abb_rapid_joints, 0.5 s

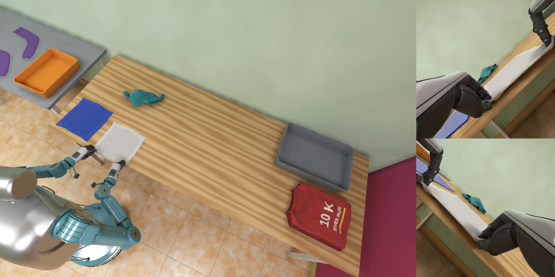R joints 16 36 -48 137 -30 -67 59, 459 -127 12, 54 7 -84, 83 10 55, 0, tips 15 40 124, 22 51 126, 5 54 125. L joints 21 29 -55 134 -34 -72 58, 461 84 13, 55 -7 -84, -83 11 -55, 0, tips 13 -43 122, 20 -58 127, 4 -56 126. Torso joints 210. Base. Camera 251 -697 1296, 43 11 -90, 40 -91 8
T_ROB_R: MoveAbsJ [16.0,36.4,-48.0,137.3,-29.7,-66.7,58.8], vmax, fine, tool0;
T_ROB_R: g_MoveTo 0.0;
T_ROB_R: Set_thumb [14.7,40.1,124.0];
T_ROB_R: Set_index [22.3,51.0,125.9];
T_ROB_R: Set_middle [4.8,54.1,125.2];
T_ROB_L: MoveAbsJ [21.3,28.8,-55.4,133.5,-33.6,-72.0,57.6], vmax, fine, tool0;
T_ROB_L: g_MoveTo 0.0;
T_ROB_L: Set_thumb [12.8,-43.2,122.2];
T_ROB_L: Set_index [19.7,-57.7,126.9];
T_ROB_L: Set_middle [4.1,-55.9,125.5];
Set_torso [210.1];
Set_base [0.0,0.0,0.0];

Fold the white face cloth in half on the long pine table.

T_ROB_R: MoveAbsJ [17.1,36.3,-47.7,138.3,-27.5,-68.7,57.1], vmax, fine, tool0;
T_ROB_R: g_MoveTo 0.1;
T_ROB_R: Set_thumb [18.4,67.9,110.8];
T_ROB_R: Set_index [18.6,30.4,116.1];
T_ROB_R: Set_middle [5.0,43.9,120.2];
T_ROB_L: MoveAbsJ [22.2,28.4,-54.8,134.3,-31.4,-73.7,56.0], vmax, fine, tool0;
T_ROB_L: Set_thumb [18.3,-65.8,111.9];
T_ROB_L: Set_index [19.7,-33.7,116.7];
T_ROB_L: Set_middle [4.2,-45.6,120.9];
Set_base [0.1,-0.2,0.0];
